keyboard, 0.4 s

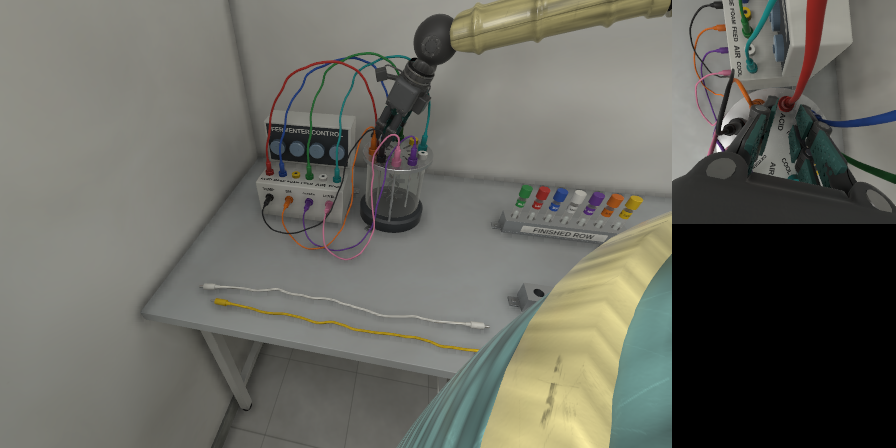R 119 363 758, -32 93 21, 56 0 83, 26. Base. Camera 602, -1 66 75, 100 1 0

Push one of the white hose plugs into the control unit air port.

> d29 r72 s19
